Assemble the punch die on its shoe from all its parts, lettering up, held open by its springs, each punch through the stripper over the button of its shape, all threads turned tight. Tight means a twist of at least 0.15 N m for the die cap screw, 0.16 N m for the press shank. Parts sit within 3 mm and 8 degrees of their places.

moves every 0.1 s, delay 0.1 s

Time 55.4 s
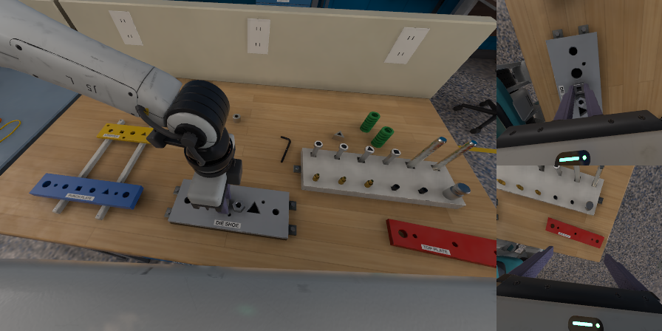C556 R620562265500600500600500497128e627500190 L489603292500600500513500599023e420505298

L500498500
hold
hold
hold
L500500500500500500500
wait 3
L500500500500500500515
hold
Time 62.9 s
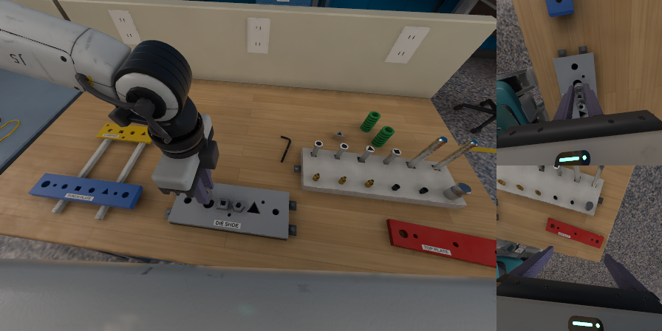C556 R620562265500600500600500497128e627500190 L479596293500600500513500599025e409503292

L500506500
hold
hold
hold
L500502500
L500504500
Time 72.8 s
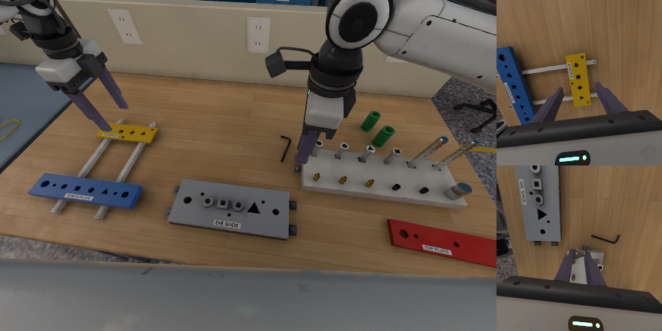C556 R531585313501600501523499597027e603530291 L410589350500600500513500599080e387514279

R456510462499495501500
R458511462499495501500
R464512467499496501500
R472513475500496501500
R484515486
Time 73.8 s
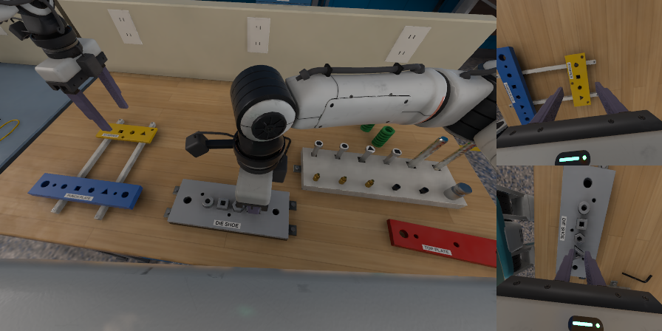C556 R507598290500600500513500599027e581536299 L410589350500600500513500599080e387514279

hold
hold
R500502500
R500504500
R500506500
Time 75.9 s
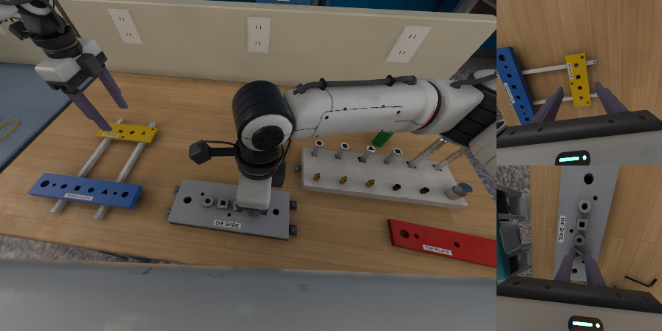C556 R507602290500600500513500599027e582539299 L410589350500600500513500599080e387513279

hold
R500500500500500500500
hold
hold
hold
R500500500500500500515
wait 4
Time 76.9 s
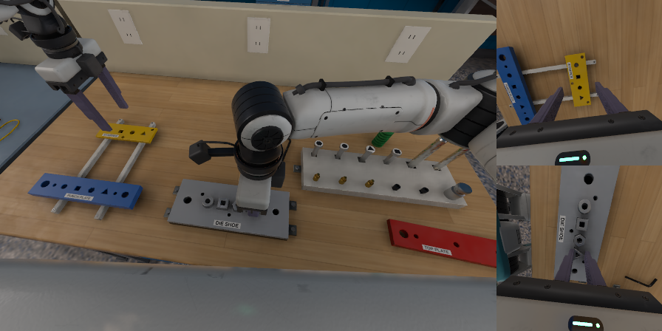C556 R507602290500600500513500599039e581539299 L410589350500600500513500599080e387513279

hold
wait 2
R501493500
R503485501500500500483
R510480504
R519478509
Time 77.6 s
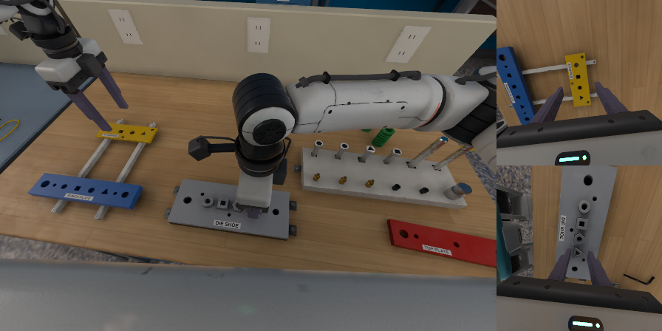C556 R508598291500600500513500599042e583536299 L410589350500600500513500599080e387514279

R532481515
R543486520
R549489523
R550491524
R547494522
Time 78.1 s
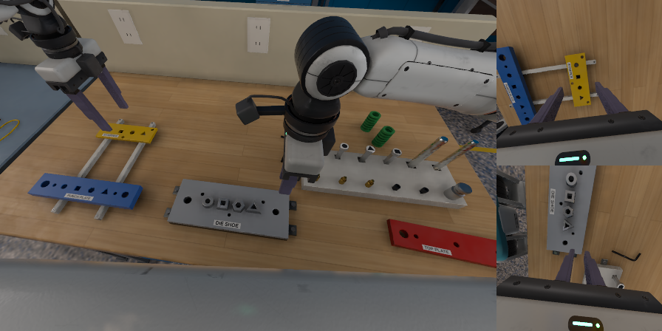C556 R529589301499600500513500599025e605533289 L410589350500600500513500599080e387514279

R542498519
R531505514
R518511509
R508513504
R502512501
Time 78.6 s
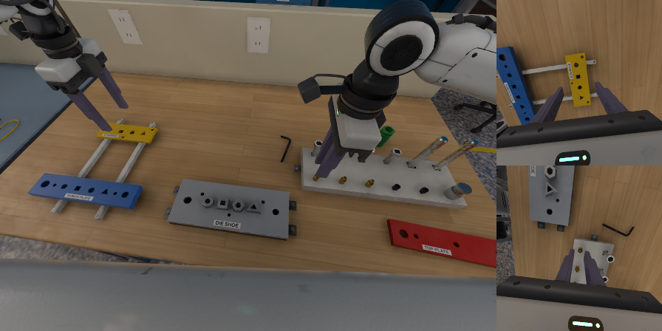C556 R546591309499600500513500599025e615535281 L410589350500600500513500599080e387514279

R500508500
hold
hold
hold
R500504500
R499508501
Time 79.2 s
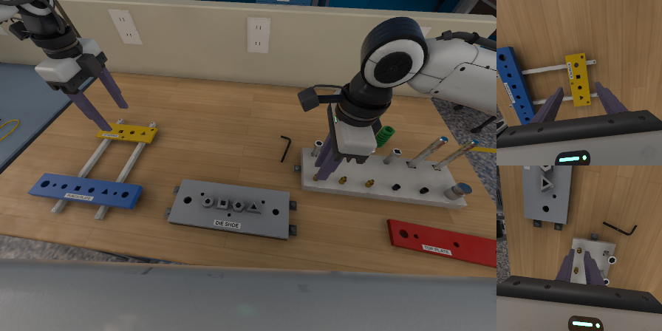C556 R546594309500600500513500599025e615536281 L410589350500600500513500599080e387513279

R499511501
R500510500
R500506500
hold
hold
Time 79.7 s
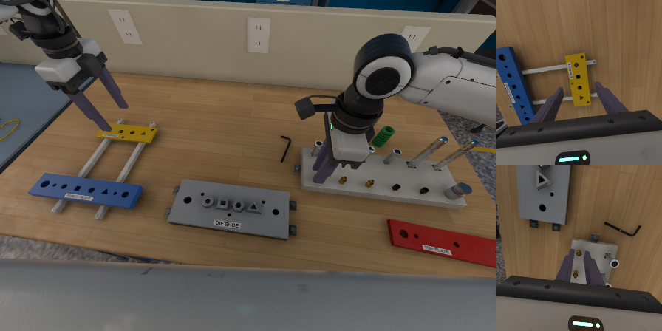C556 R546598309500600500513500599025e615538281 L410589350500600500513500599080e387513279

R500500500500500500476
hold
hold
hold
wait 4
R500494500e500492501
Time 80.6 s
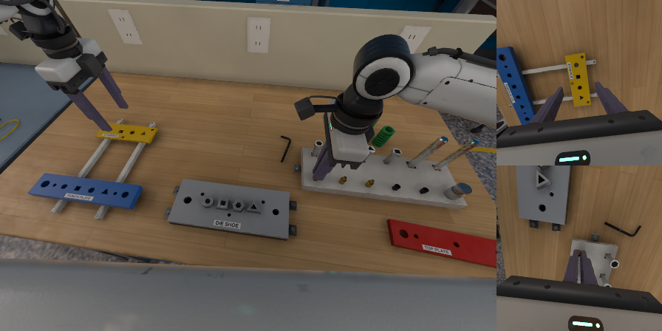C556 R546598309500600500513500599007e615538281 L410589350500600500513500599080e387514279

R499488500e499490502
R496482498
R490479495
R476482489
R462487483
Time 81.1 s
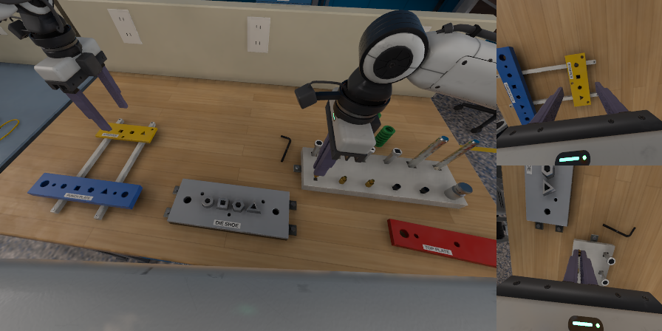C556 R544591308500600500513500599007e614533283 L410589350500600500513500599080e387513279

R453493479
R450496477
R453499478
R459503482
R474511488
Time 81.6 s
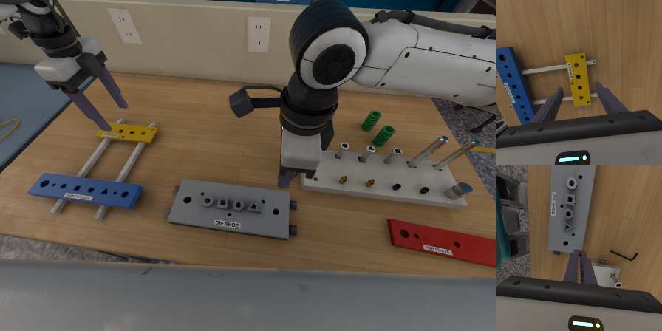C556 R517587296501600500513500599007e589531297 L410589350500600500513500599080e387513279

R488518494
R496516498
R499510500
hold
hold
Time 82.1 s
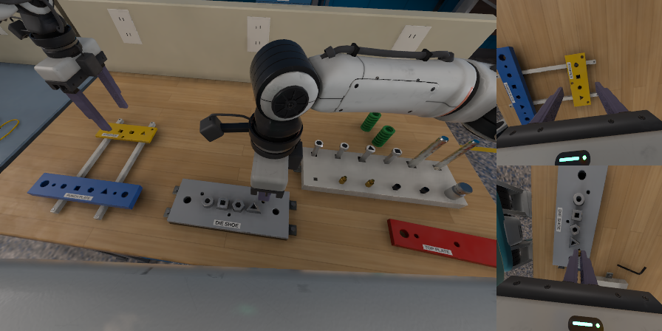C556 R512594294500600500513500599007e587535298 L410589350500600500513500599080e387513279

hold
R500502500
R500504500
R500506500
R500508500
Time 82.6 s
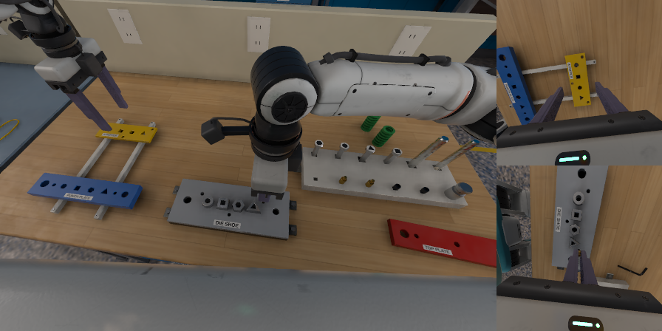C556 R512595294500600500513500599007e587536298 L410589350500600500513500599080e387513279

R500510500
R500512500
R500515500
R500516500e502505499
R501516501
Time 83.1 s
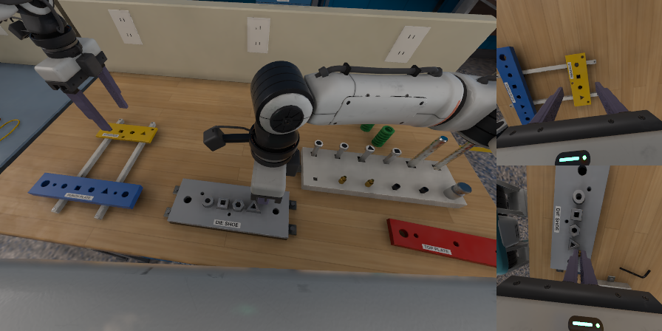C556 R512599294500600501513499599007e587537298 L410589350500600500513500599080e387514280

hold
hold
hold
R501507501
R501500501
R501498501
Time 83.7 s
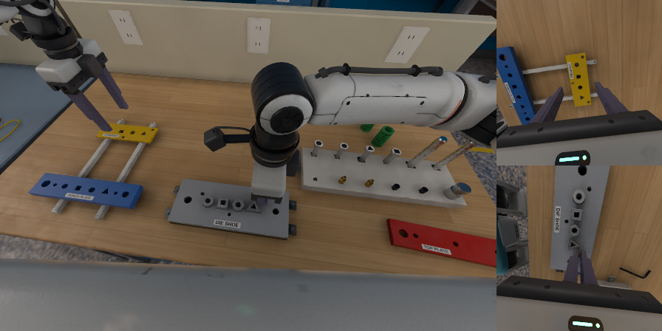C556 R512598294499600500513500599007e587537298 L410589350500600500513500599080e387514279

hold
hold
hold
R500500500500500500500
hold
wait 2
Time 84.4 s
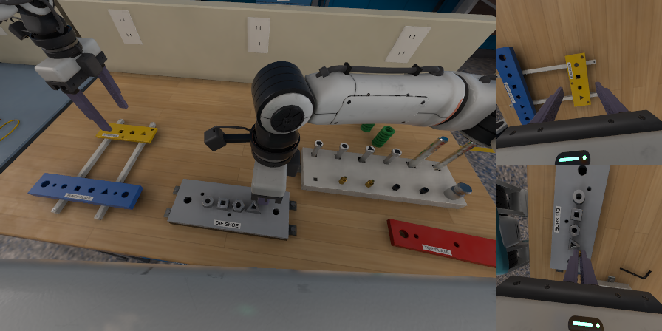C556 R512598294499600500513501599007e587537298 L410589350500600500513500599080e387513279

R500500500500500500511
hold
hold
hold
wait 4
R501492500
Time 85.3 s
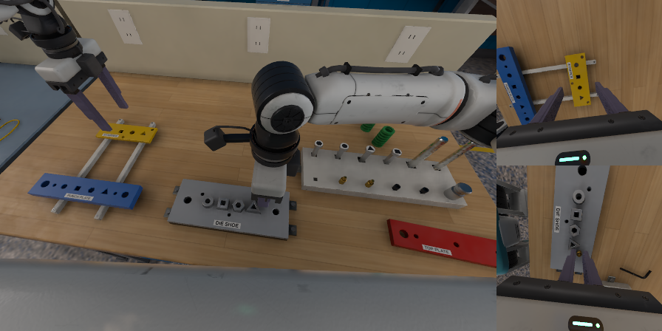C556 R512598294499600500513501599018e587537298 L410589350500600500513500599080e387514279

R503484501501500499507
R512481504
R523482506500500500500
R539487510
R551493513
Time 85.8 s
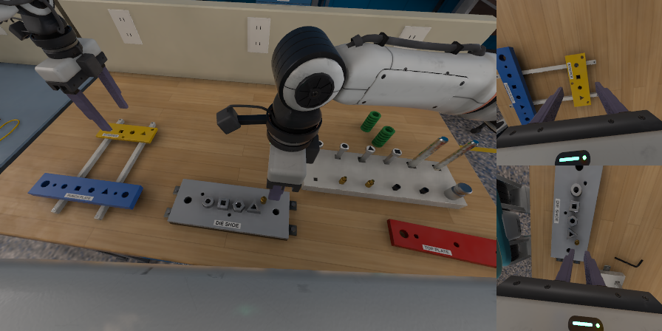C556 R522590297500600501513500599025e597533294 L410589350500600500513500599080e387513279

R557497515
R558500515
R558503515
R554505514
R543511511
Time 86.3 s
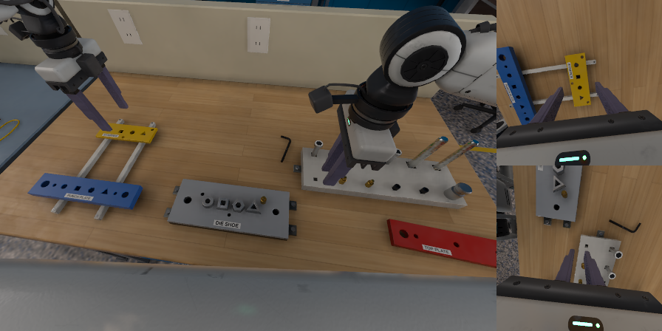C556 R554590305499600500513500599025e622534275 L410589350500600500513500599080e387514279

R530517508
R515518505
R504516501
R500510500e500499500
Re499497501
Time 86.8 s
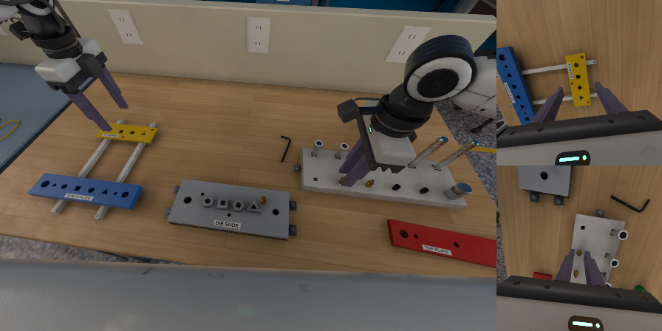C556 R562598307500600500513500599025e627536269 L410589350500600500513500599080e387513279

hold
hold
R500500500500500500476
hold
R500500501
hold
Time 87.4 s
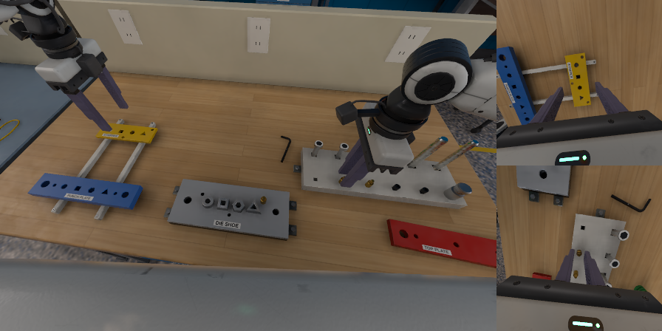C556 R562598307500600500513500599014e626536269 L410589350500600500513500599080e387514279

hold
hold
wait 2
R500495500
R499488500
R494481498
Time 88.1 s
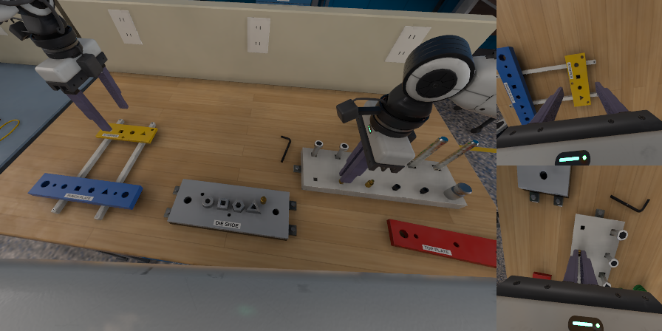C556 R562596307500600500513500599007e626535269 L410589350500600500513500599080e387514279

R487478496
R471483491
R455489486
R445492483
R440492483e455493538 Le500501500
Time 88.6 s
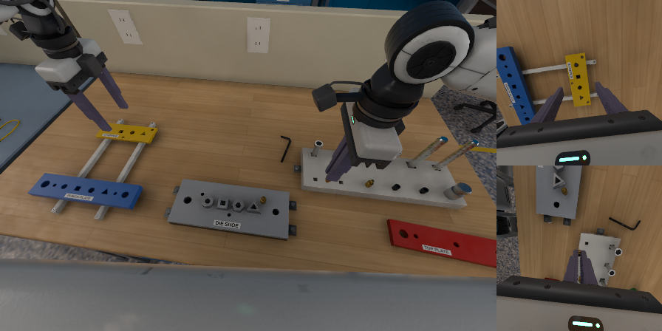C556 R543587301501600500513499599007e614532283 L410589350500600500513500599080e387514279

R439493482e450490537
R440494482
R440496482
R440498482
R442503482
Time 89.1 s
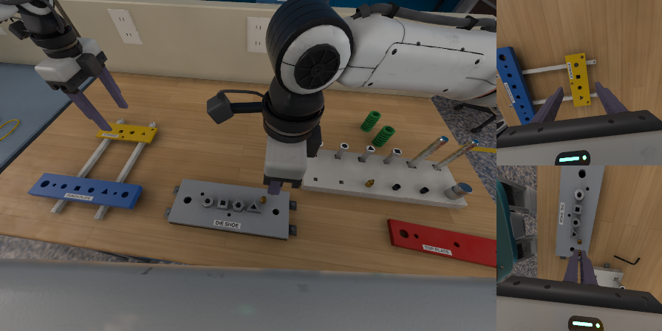C556 R510584291501600500513500599007e583528299 L410589350500600500513500599080e387513279

R447509484
R463516489
R481521494
R493518498
R498512500
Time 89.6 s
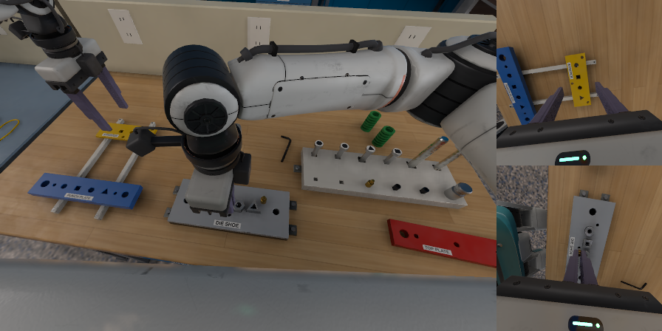C556 R492592286500600500513500599007e565532301 L410589350500600500513500599080e387513279

R500506500
hold
hold
hold
R500502500
R500504500
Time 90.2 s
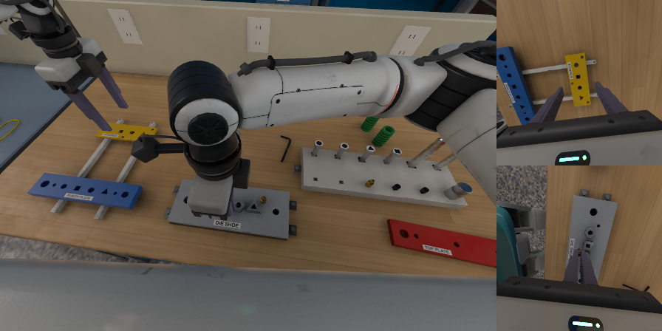C556 R492594286500600500513500599007e566533301 L410589350500600500513500599080e387513279

R500505500
R500507500
R500510500
R500513500
R500515500
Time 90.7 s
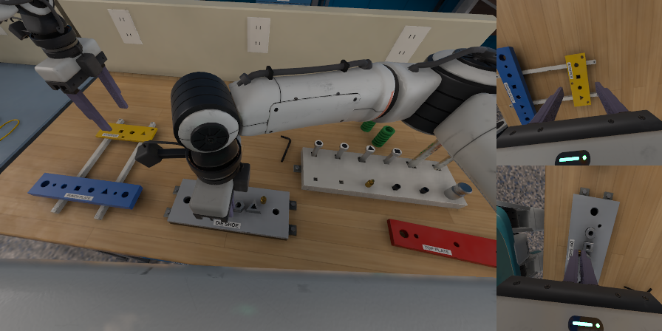C556 R492598286500600500513500599007e566535301 L410589350500600500513500599080e387514279

R501515501
R501516501
hold
hold
R501507501
R501500501
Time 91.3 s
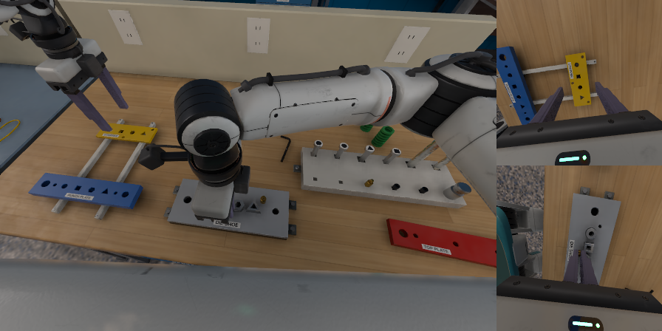C556 R492598286499600500513500599007e566536302 L410589350500600500513500599080e387514280

R501498501
hold
hold
hold
R500500500500500500500
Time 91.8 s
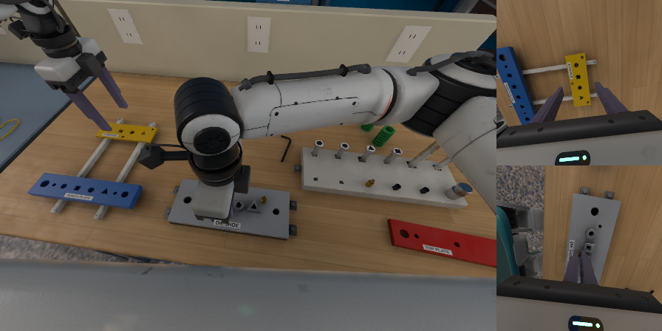C556 R492598286500600500513500599007e566535301 L410589350500600500513500599080e387513279

hold
hold
hold
R500500500500500500511
hold
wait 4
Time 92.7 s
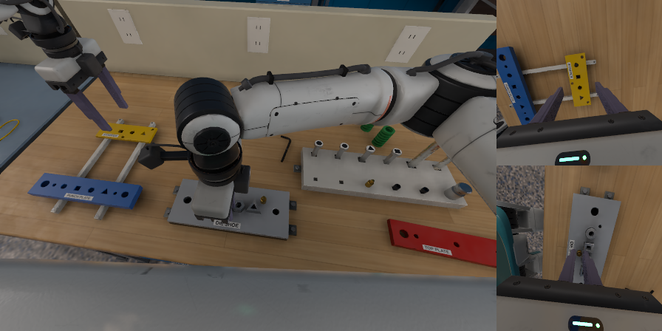C556 R492598286500600500513500599018e566535301 L410589350500600500513500599080e387513279

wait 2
R501492500
R502484501500500499507
R510481503
R521482505
R537487508
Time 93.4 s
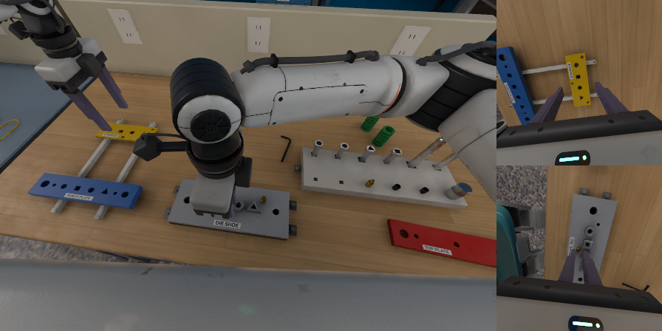C556 R496592287500600500513500599025e570532301 L410589350500600500513500599080e387514279

R549492511
R555495512
R557495512
R557496512
R557498512
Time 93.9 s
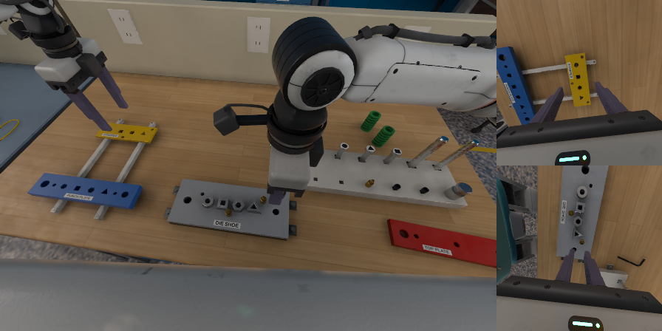C556 R524587293500600500513500599025e601532292 L410589350500600500513500599080e387514279

R557500512
R557502512
R557504512e543498458
R557505513
R556505513
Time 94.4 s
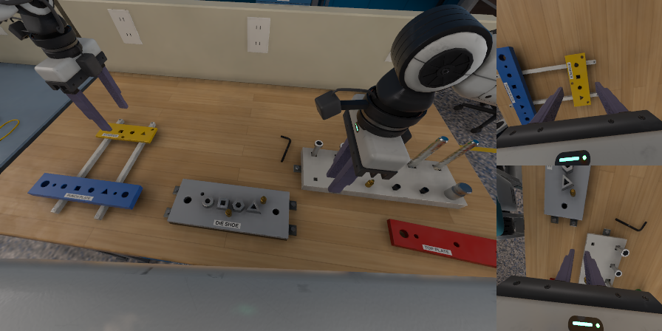C556 R555588300500600500513500599025e626532270 L410589350500600500513500599080e387514279

R552507511
R540512509
R527517506
R514518503
R504515501
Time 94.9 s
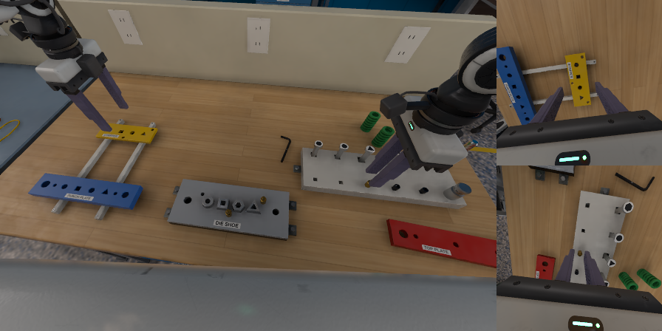C556 R577595305500600500513500599025e634534256 L410590350500600500513500599080e387514279

R500509501
hold
hold
hold
R499500500500501500476
hold
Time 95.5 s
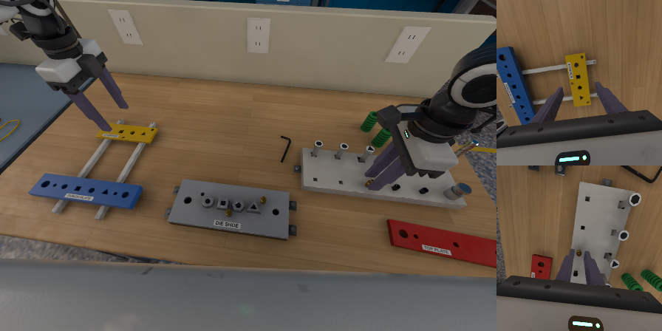C556 R578598305500600500514500599025e634535256 L410589350500600500513500599080e387514279

hold
hold
hold
hold
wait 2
R500494500
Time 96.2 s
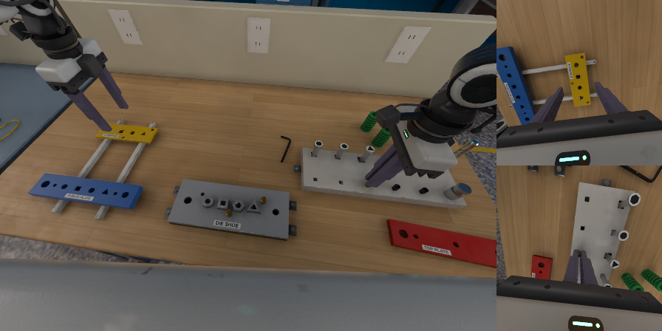C556 R577598305500600500514500599007e634535256 L410589350500600500513500599080e387514279

R499488500
R496482499
R489480499
R474483499
R459489498
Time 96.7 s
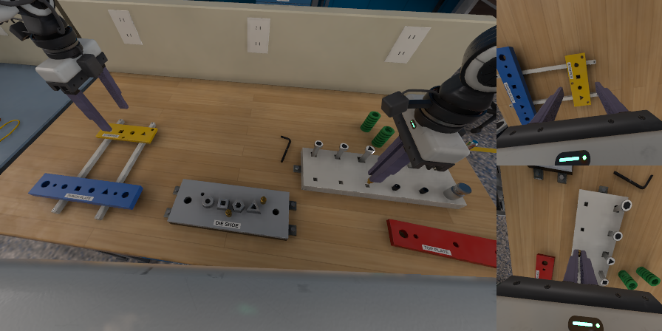C556 R574590305500600500514500599007e631533261 L410589350500600500513500599080e387514279

R449492497e476496539
R443493497
R442493497
R442494496
R442495496
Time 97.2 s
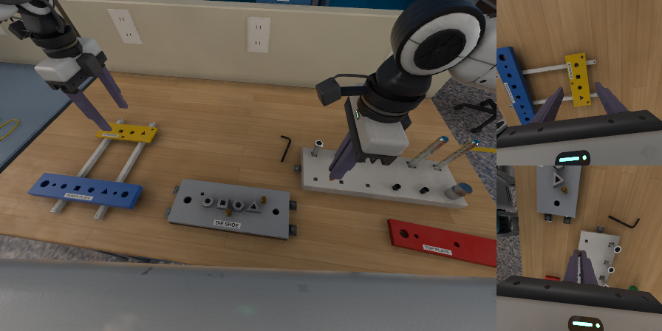C556 R547586303501600500514500599007e617531280 L410589350500600500513500599080e387513279

R442496497e451494533
R441498497e450495527
R441500497e447497523
R442502497e446497518
R442503497
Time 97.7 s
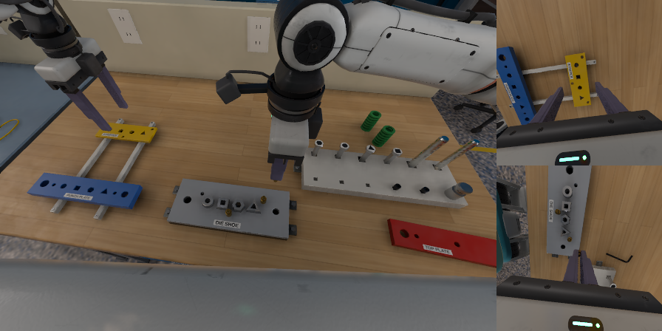C556 R512584301501600499514501599007e582528299 L410589350500600500513500599080e387513279

R442504496
R443505497
R447505498
R455506498
R471513498
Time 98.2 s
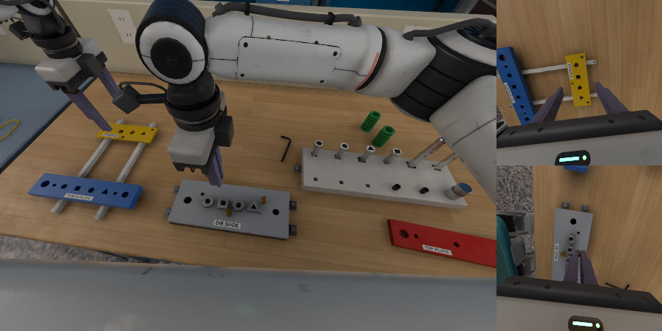C556 R481587299501600499514501599007e553529301 L410589350500600500513500599080e387514279

R486518500
R495516501
R499510500
R500505499
R501501500
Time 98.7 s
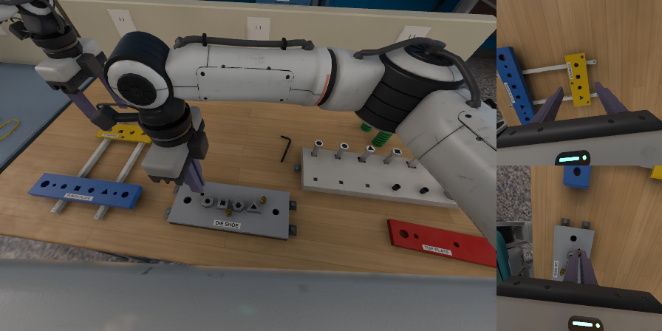C556 R475594298500600500514500599007e550532300 L410589350500600500513500599080e387514279

hold
hold
R500502501
R500504501
R500505501
